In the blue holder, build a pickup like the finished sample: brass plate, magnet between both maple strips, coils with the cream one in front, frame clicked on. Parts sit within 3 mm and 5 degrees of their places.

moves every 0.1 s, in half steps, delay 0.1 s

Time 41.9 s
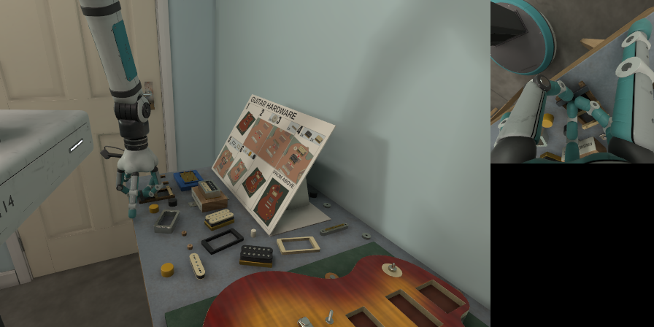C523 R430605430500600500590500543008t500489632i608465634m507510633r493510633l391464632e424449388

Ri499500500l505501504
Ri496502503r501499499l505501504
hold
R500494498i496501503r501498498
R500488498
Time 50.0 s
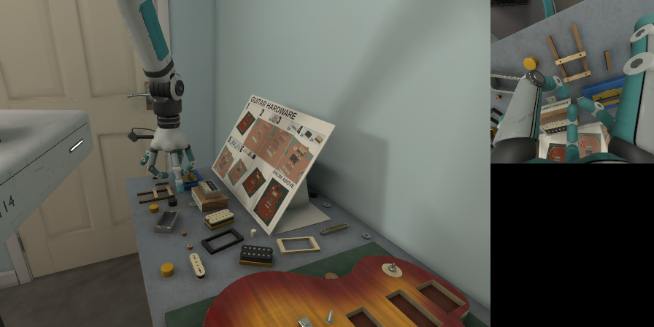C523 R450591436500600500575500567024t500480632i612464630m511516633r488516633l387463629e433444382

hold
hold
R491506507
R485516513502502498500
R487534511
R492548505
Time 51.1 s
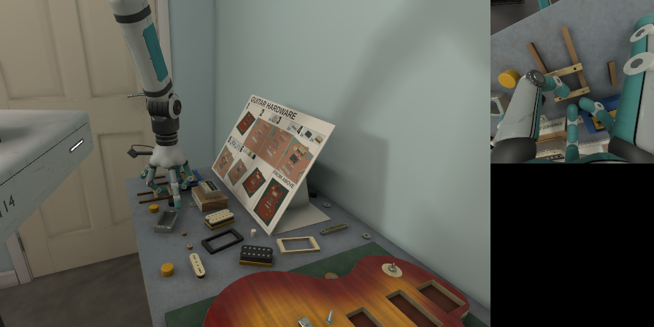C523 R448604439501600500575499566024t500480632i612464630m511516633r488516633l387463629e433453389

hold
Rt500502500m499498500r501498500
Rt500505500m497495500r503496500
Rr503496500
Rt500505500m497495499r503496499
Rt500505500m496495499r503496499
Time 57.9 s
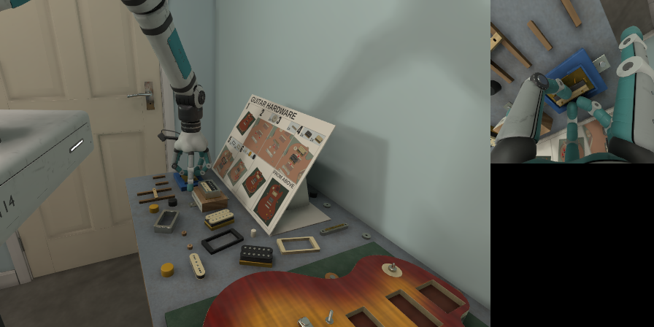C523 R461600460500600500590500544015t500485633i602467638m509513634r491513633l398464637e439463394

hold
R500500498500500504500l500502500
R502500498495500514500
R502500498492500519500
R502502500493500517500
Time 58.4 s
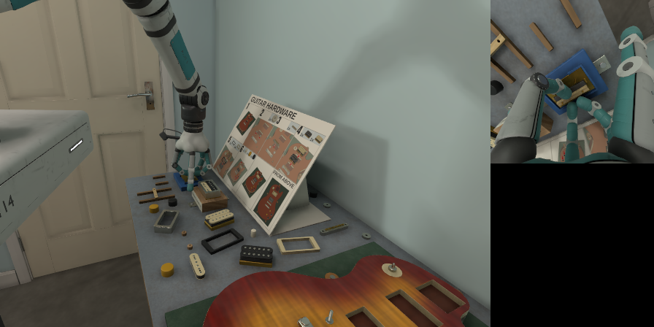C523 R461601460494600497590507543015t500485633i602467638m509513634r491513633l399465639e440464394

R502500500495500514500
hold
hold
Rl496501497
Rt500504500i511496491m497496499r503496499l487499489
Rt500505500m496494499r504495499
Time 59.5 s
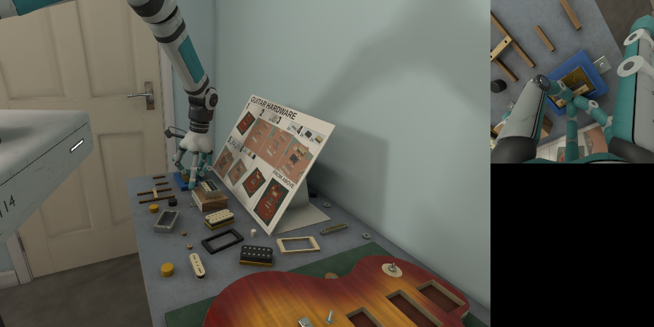C523 R461601460486599494589516543006t500488633i610464632m506508634r493508634l391464633e443468395

Ri498501502r502498498l501500501
Rt500502499
Rl499500499
hold
hold
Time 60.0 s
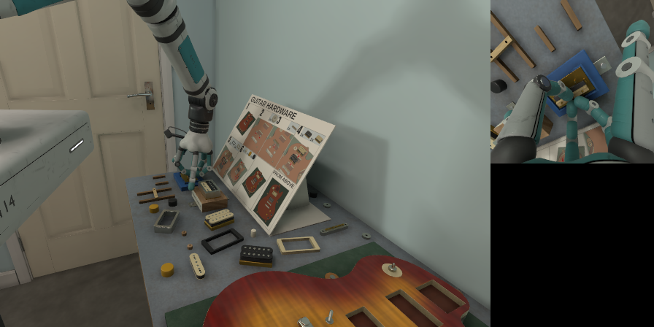C523 R461601460486599494589516543007t500489633i607465634m506509634r493509634l393465635e443468395

R498498498505500490500i499500501l502501502
R496496498510500481500l504501503
R496496498512500475500l503501502
R496494498512500475500l501500501
R496492498507500485500l502501501
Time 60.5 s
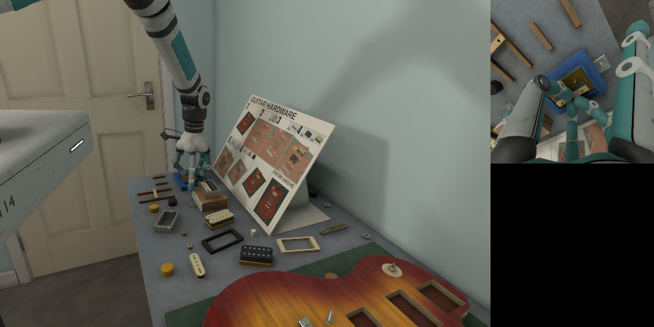C523 R461601460497600499590503543007t500489633i607465635m506509634r493509633l395465635e439464394

R498490498
R500488498
R500486498m498498497l502501502
R498486496
R494488496
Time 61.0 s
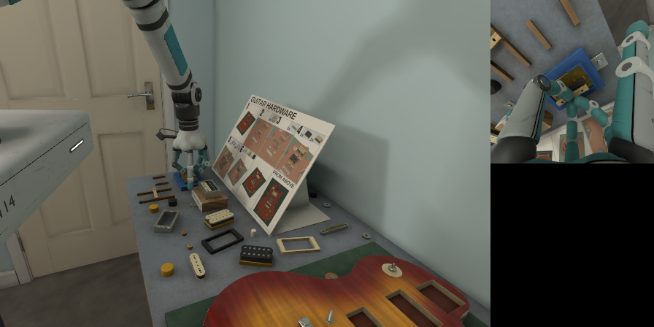C523 R461598460504600502590496543007t500488633i607465635m506509634r493509633l397466637e437460393

R489492493500500502500l500501500
R483496491500500504500l499500499
R481500490498498504500
R483500491498500506500l501500500
R489500493498500504500
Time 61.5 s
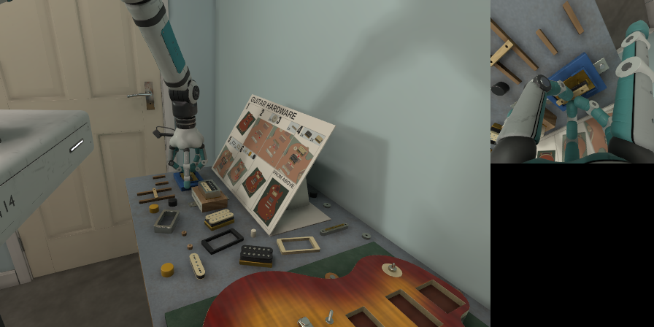C523 R458597459502600501590498543006t500488633i607465635m506509633r493509633l397467637e436458392

hold
hold
hold
R500500498
R500502498
R500506498
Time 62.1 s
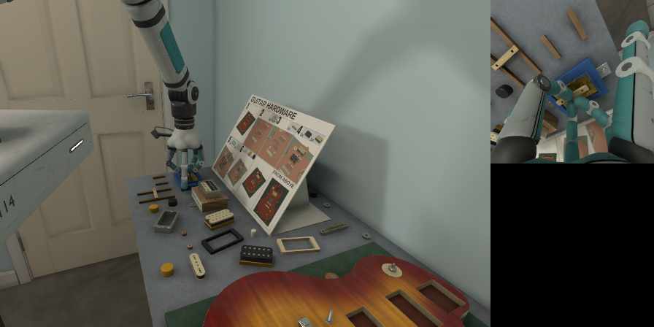C523 R457598458500600500590500544006t500488633i607465635m506509633r493509633l399467638e436459392

R500508498
R498508496
R498506498
R498504498
R500502498
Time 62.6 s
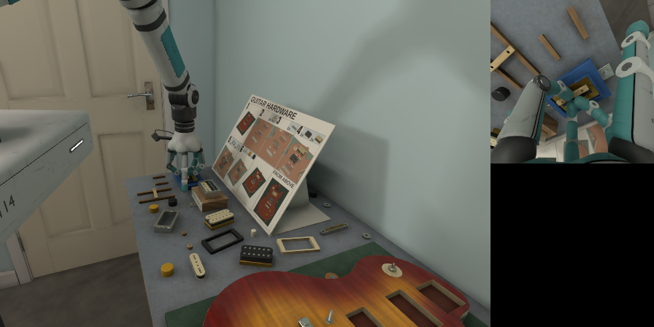C523 R457600458500600500590500543006t500488633i607465635m506509633r493509633l399467638e436460393

hold
Rt500503498
hold
hold
Rt500501499m499499499r501499499
Rt500499500m500499500r500499500
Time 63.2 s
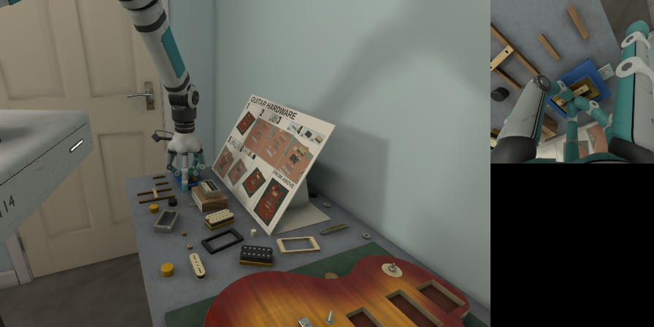C523 R457600458500600500590500543006t500488633i607465635m506509633r493509633l399467638e436461393

Rm500501500r500501500
Rt500499500m500501500r499501500
Rt500498500i501500499m501503500r499503500l497499498
Rt500497500i504499497m502503500r498503500l493498495
Rm502503499r498503500l493498495
hold
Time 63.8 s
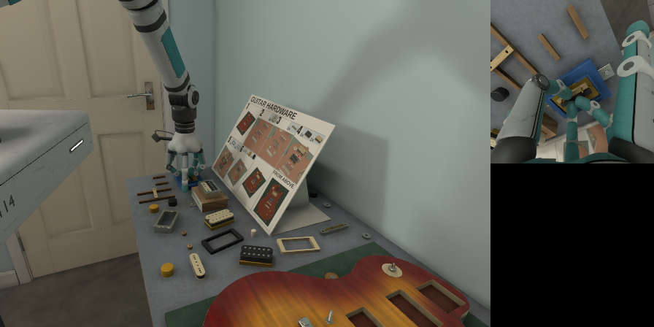C523 R457600458500600500590500543011t500486633i607465634m508511633r492511633l396466636e436461393

R498498498
Rr499501500
Ri502499498
Rr499501501
hold
R500496498
R500492500
R506490504500502500500
R513492511500504500500i503499497r500499499l498499498
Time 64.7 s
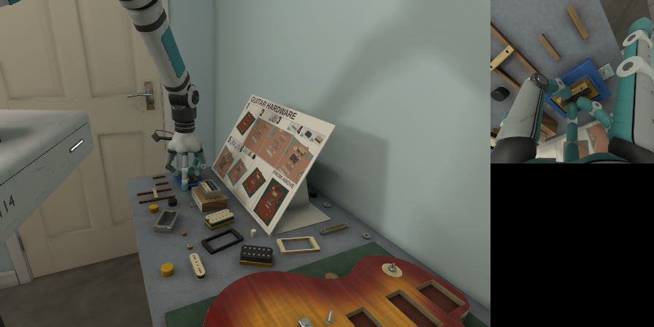C523 R457600458500600500590500543015t500485633i609465633m509512632r490513633l392465633e436460393

R519496516500506500500t500500499l497499497
R519500516500508500500i504499496l497499497
R515502513500506500500r501500500l497499498
R509504509
R502506502i503499498
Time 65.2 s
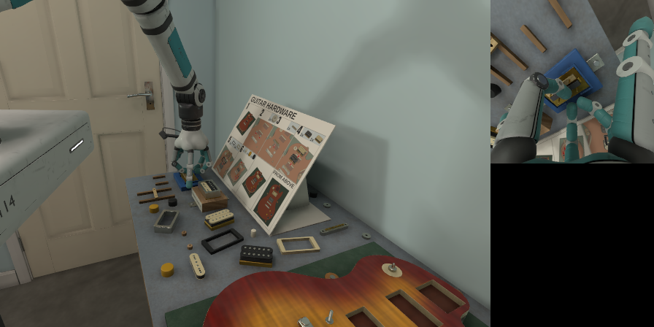C523 R461600462500600500592500539015t500485632i609464632m509512632r491512632l388464630e438464394

R500504498
R498502498i503499497
R498502498
hold
hold
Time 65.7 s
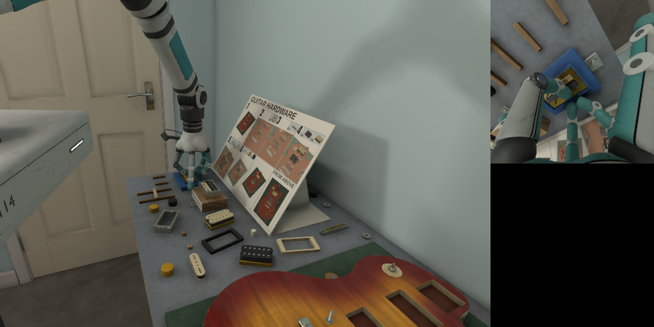C523 R462601463500600500592500539015t500485632i612464630m509512632r491512632l387463629e439465395

R496498498
R496498496
R496498496
hold
R498496498t500500501
R498492498
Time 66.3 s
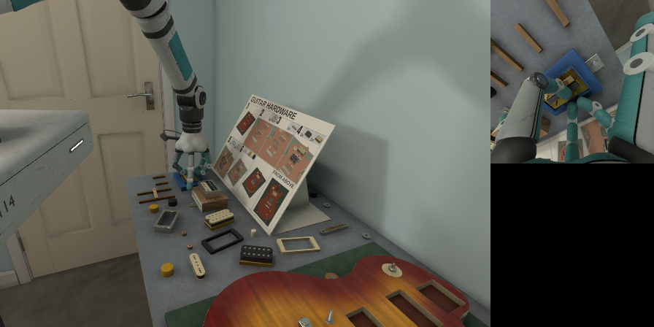C523 R461601462500600500592500539015t500485632i613463629m509512632r491512632l387463629e439465395

R498492498
R498494498
hold
hold
hold
R498492498t500497499m502503500r498503500
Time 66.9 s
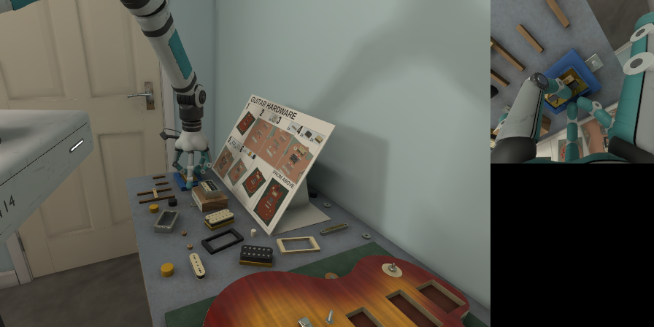C523 R461600462500600500592500539015t500485633i613463629m509512632r491512632l387463629e438464395

R496486498t500494499m503505500r496505500
R488486499500498502500t500494500
R480494498500496504500m502503500
R478498500500494504500
R478498500498494504500
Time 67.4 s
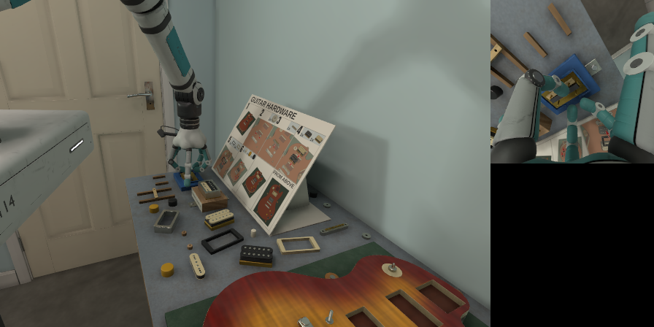C523 R458599463498600500591502540026t500478633i613463629m512517632r488517632l387463629e438463394

R484502499
R492506497500498502500
R498508498
R500508498
R500508498
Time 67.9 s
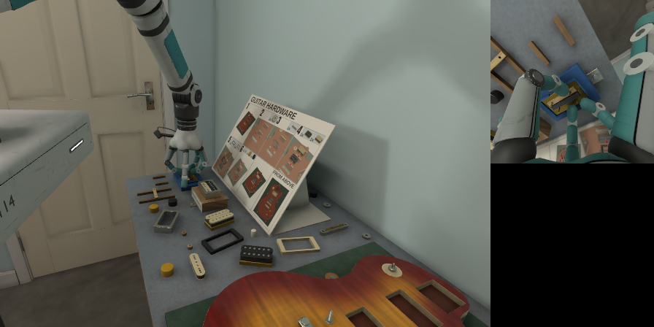C523 R456600463496600499590504543027t500478633i613463629m512517632r487517632l387463629e437464395

R498504498
R496500498
R494498496
R494498496
R494498496
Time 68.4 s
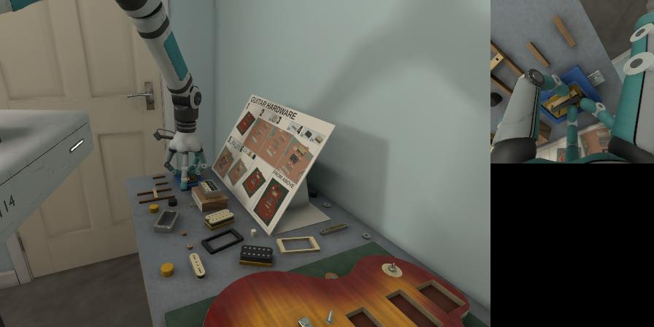C523 R455602463496600499590504543027t500478633i613463629m512517632r487517632l387463629e437465396

hold
hold
R500496498
R500494498
hold
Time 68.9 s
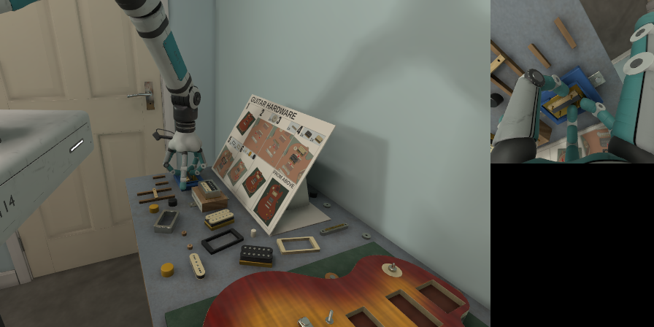C523 R455601462496600499590504543027t500478633i613463629m512517632r487517632l387463629e436465396

hold
hold
R500484498
R498466496t500502500m499499500r501499500
R493448483500500498500m499498500r501498500
R484442469t500508495i498501502m496494496r504494496l502501501
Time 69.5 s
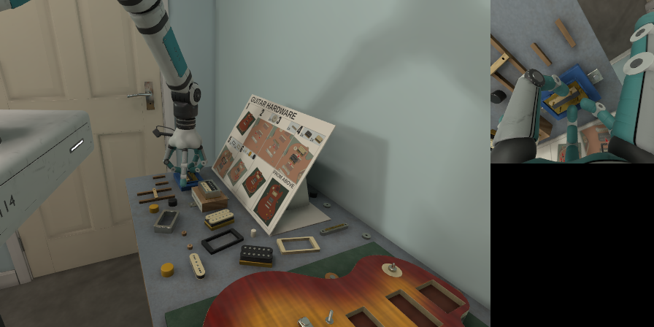C523 R455598462496600499590504543027t500479633i613463629m512517632r487517632l387463629e436462394

R471458441500500498500t500501500i500500499m500499500r501499500l500500499
R459480414500500498500t500501500i500500499m500499500r501500500l499500499
R452494396500500496500t500509494i498501502m495493495r505493495l501500502
R450498394502500496500t500500501i501499499m500500501r500500501l499500500
R459504412t500502499i501500500m498498499r501498499l501500501
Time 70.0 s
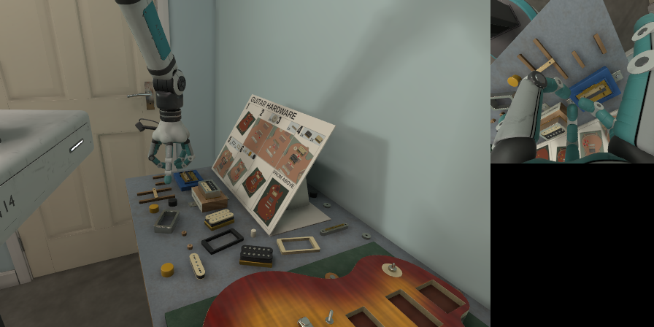C523 R447590445499600499590501543017t500484630i612464629m510513631r490514631l387463629e431446384

R471508437500500498500t500495504m502503503r498503503l499500499
R485506467m501502502
R493502485
Rt500499501
hold
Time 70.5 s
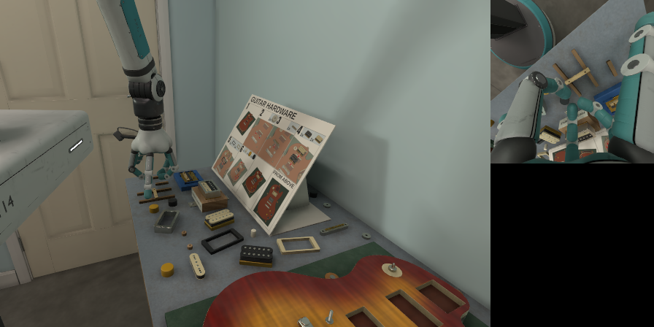C523 R440591431501600500590499543017t500483632i613464629m510513632r490514632l387464629e428440380

hold
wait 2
R495506508500502500500
R491518515500504500500
R489536515500504502500
R491548509
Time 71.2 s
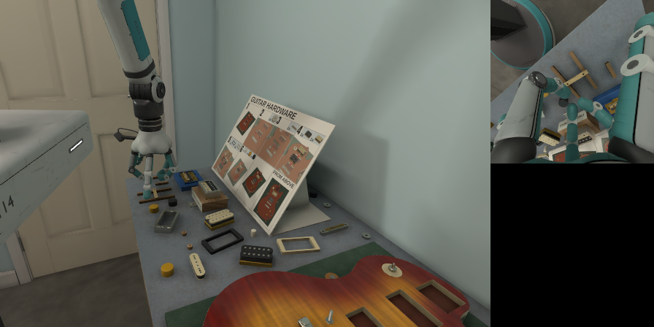C523 R439593433500600500591500541018t500483632i613464629m510514632r490514632l387464629e427442382

R498548504500502500500
R500540500
R500526498
R498512498
hold
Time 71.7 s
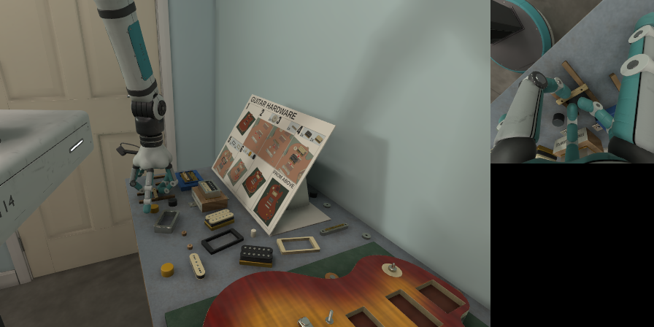C523 R438604434500600499592500540018t500483632i613464629m510514632r490514632l387464629e428451389

R500500498
Rt500502500m499499500r500499500
R500498498t500505500m497496500r502497500
hold
Rt500505500m497496500r503497500
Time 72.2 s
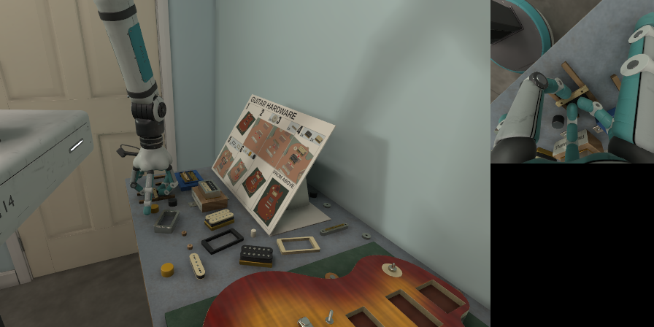C523 R438605434500600500592500540015t500485633i613464629m509513632r490513632l387464629e429451389

Rt500505500m497496500r503496500
Rt500505500m497496500
Rt500501500m500499500r500499500
Rt500502497i498500501m499498497r501498497l503501502
Rt500502497i497501503r501498497l506502505
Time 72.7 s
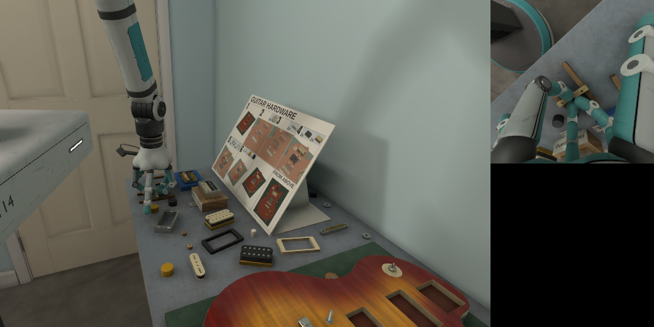C523 R438604434500600500592500540007t500490634i613464629m507510634r493510634l387464629e428451389

Ri496501503
Rt500502499i494502505r501499499
Ri495501504l504501503
Ri495502504l504501503
hold
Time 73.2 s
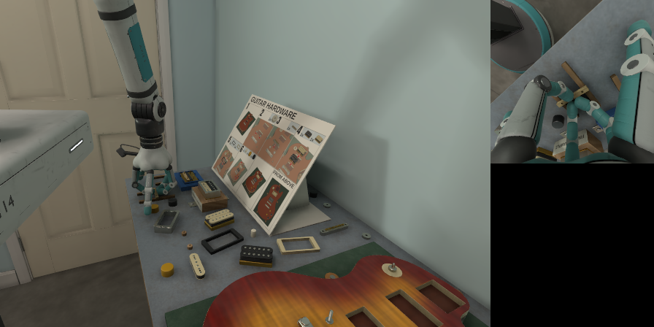C523 R438605434500600500592500540008t500489632i606466635m507510633r493510632l393466634e429451389

R500494498i497501502l503501503
R500488498
R500478498
R498470498
R498468498i499500501l500500499
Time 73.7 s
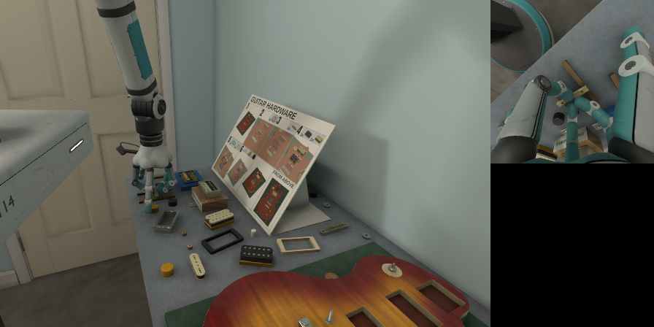C523 R438602434500600500592500540008t500489633i602467638m507510633r493510632l397467638e428449388

R500470498
R500480498l500500499
Rl500500501
hold
R500498498
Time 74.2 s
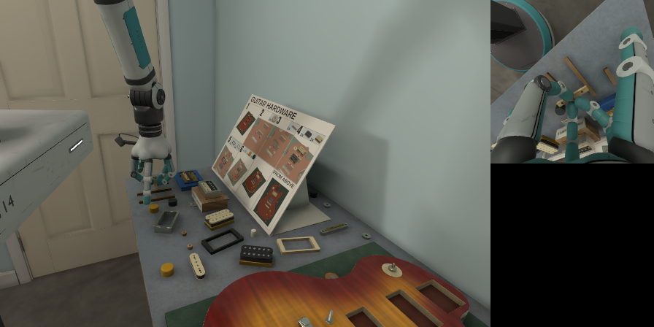C523 R438597434500600500592500540008t500489633i602467638m507510633r493510632l397467637e428445385

Rl498499498
hold
R500496500
R505484506
R517470517
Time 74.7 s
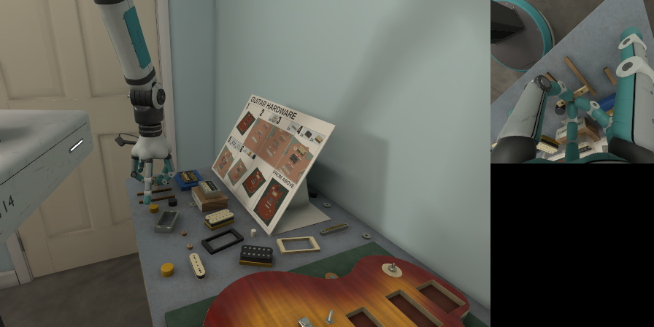C523 R439596434500600500592500540008t500489633i602467638m507510633r493510632l398467639e428445384

R539464541
R557468565
R572482580500498500500
R575496584
R564510571
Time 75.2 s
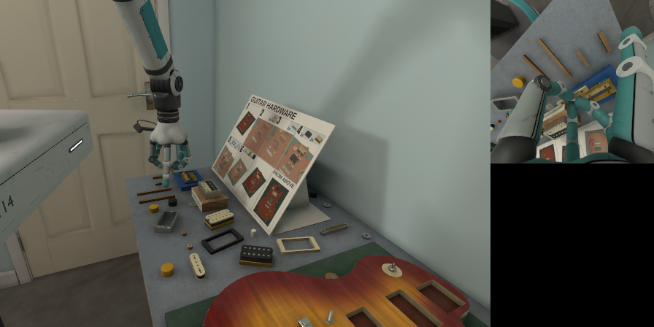C523 R450589448500600500591500541008t500489633i601467638m507510633r493510632l399467639e432448386

R544520550
R524530526
R507534509
R500524500
R498510498
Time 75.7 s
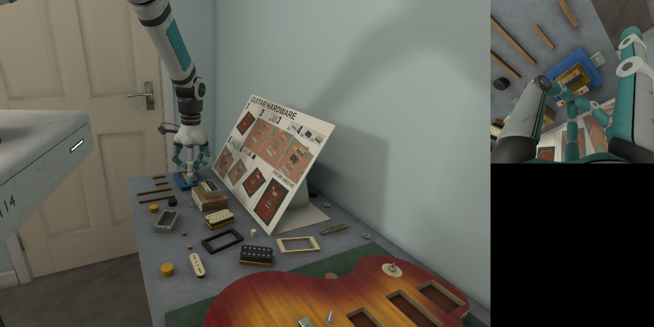C523 R461596460500600499591501541008t500489633i602467638m507510633r493510632l399467639e438460392

hold
hold
hold
hold
R500502498502498500500
R500506498
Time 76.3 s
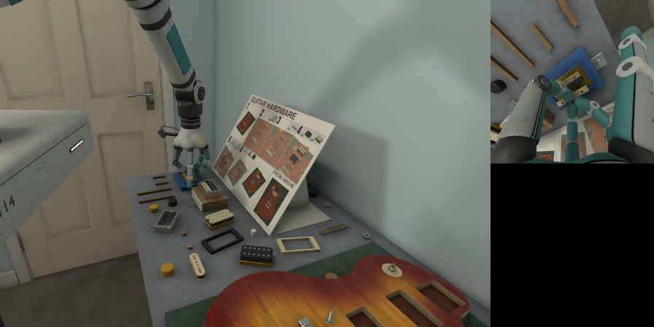C523 R461598460500600500591500541008t500489633i601467638m507510633r493510632l399467639e438461393

R498508496
R498508498
R498508498
R500504498
R500502498
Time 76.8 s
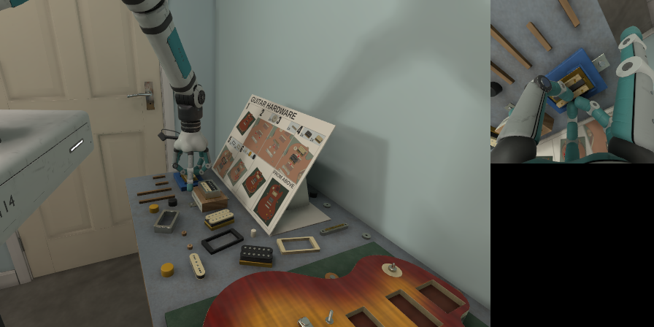C523 R461600460500600500591500542008t500489633i601467638m507510633r493510632l399466639e438462394

hold
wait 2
Rt500501499m500499499l500501500
Rt500500499m500499500r500499500l499500500
Rt500499500m500501500r500501500
Rt500499500m501501500r499501500l499500499
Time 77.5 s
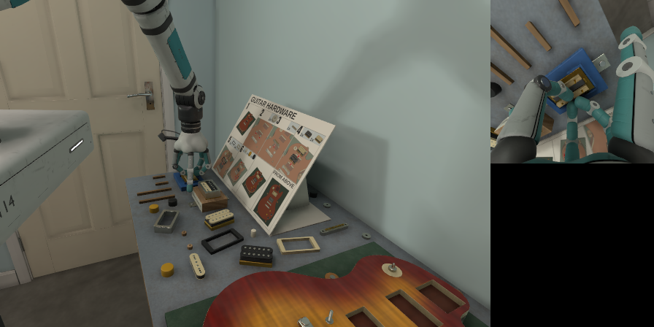C523 R461601460500600500591500541008t500489632i601467638m507510633r492510632l399466639e439463394

Rt500498500m501502500r499502500l501501501
Rt500498500r499502500
Rt500498500m501502500
Rr500501500
Rr500499500l500501500
Rr500499500
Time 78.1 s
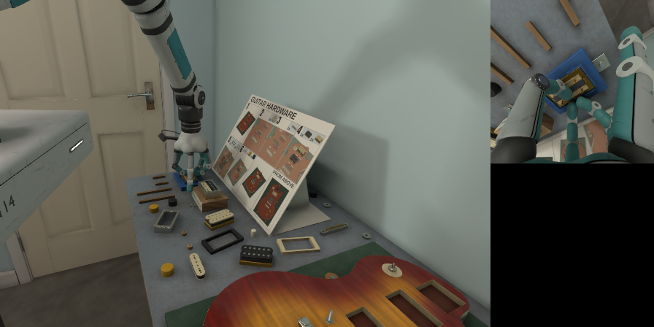C523 R461601460500600500591500541013t500486633i601467638m509512633r491512632l399466639e439463394

hold
Rl498501499
hold
R498490498
R498474498
R495450488
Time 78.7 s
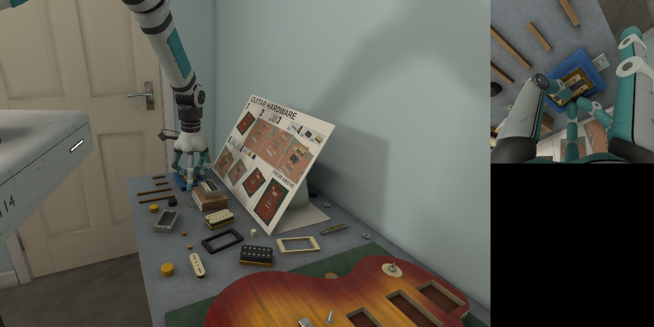C523 R461599460500600500591500541013t500486633i601467638m509512633r491512632l399466639e439462394

R488428469t500499500i504499497l496499497
R482428452500498498500i507498494l494498495
R478450444i509497493
R482476452498498500500i507498494l496499496
R490490475i505498496l496499497
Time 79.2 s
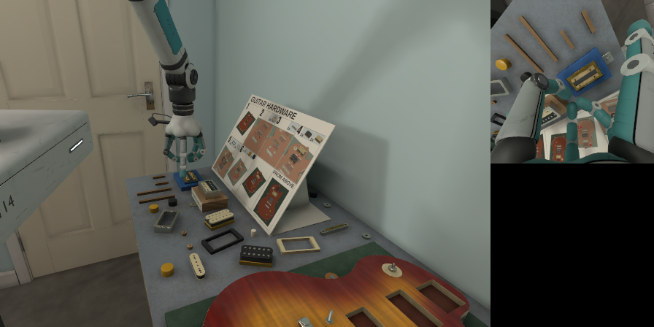C523 R457585450501600501591499543014t500485633i609465632m509512633r491512632l395466636e435448385

R497498492r500501500
Ri503499497
Rl496499497
Rl496499497
Rl496499496
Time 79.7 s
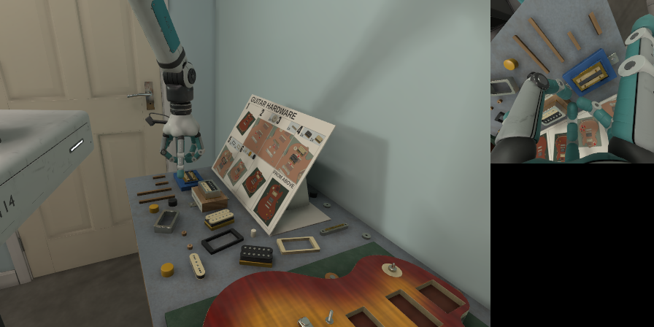C523 R457585448500600500590500543014t500485633i611464631m509512633r491512632l391465633e435446383

R498496498l496499496
hold
Re498508496
Re497512492
Re495514490
Rl496498496e495516488
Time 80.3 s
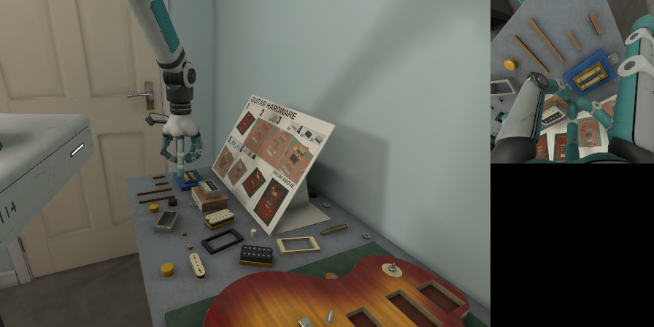C523 R457585448500600500590500543014t500485633i611464631m509512633r491512632l390465632e434447382

Re495518486
Re493520483
Rl498500498e493522483
Rl499500499e493524483
R500496498e493524483
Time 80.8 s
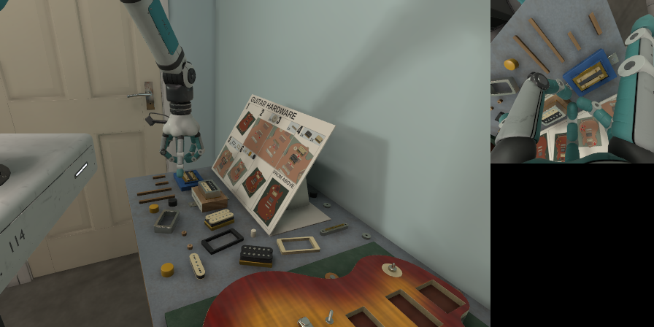C523 R457584448500600500590500543014t500485633i611464631m509512633r491512632l388463630e433451378

Rl498499498e493526483
Re493526483
Re493528483
Rl500500499e493526485
Re495524490
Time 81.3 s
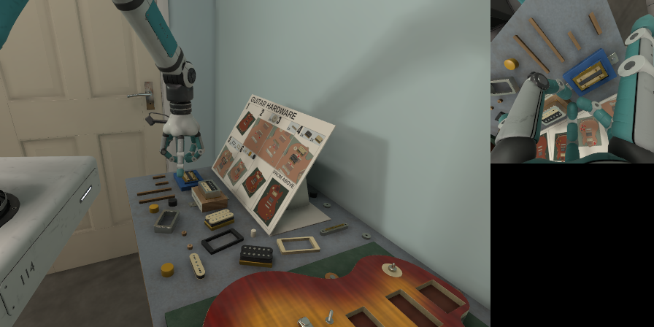C523 R457584448501600500590499543014t500485633i611464631m509512633r491512632l387463629e431458372

R498498498e497520492
R498500498l497499497e496516496
Rl496499496e498512498
R500500498
hold
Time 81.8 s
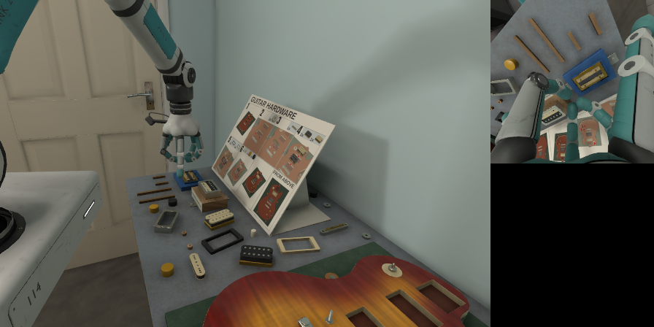C523 R457584448501600500590499543014t500485633i611464631m509512633r491512632l390464632e430462369

hold
hold
Rt500502501i500501500m500500501r500500502l499500499
Rt500510504i485506512m500499506r501500506l515506512
Rt500526504i455517524m502503517r499504517l544518523
Rt500534498i435525523m505508520r496509520l563526522
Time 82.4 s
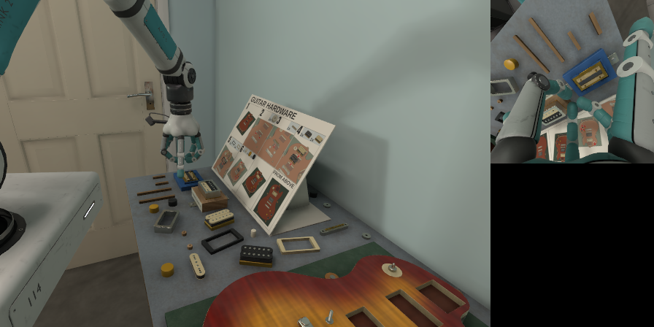C523 R457584448500600500590500543013t500488634i607466635m509513635r491513635l394466635e430462369

Rt500528493i438524514l565526512
R498498498i458516504m502504506
Rt500505497m500500502r501500501l520508498
Rt500503498i487504498l506503499
Rt500503498i490503498
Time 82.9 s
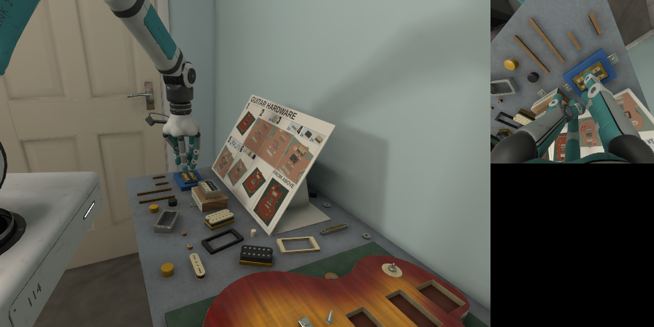C523 R457584448500600500590500543034t500523631i536493657m515522655r487522655l473498656e430462369

R500498494i492502498l500500499
R505496488504504500500l499500500
R510490477508508501500i498501500
R517486461512512499500l499500500
R526482446516518499500
